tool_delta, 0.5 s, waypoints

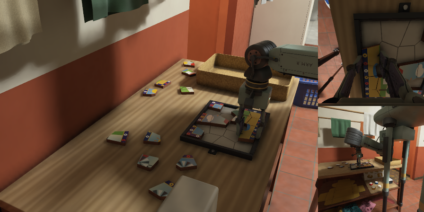R 283 523 830, 0 100 0, -88 0 48, 43. Base. Camera 560, 0 47 88, 100 0 0

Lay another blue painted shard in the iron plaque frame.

R501500502499501500510 B500500500
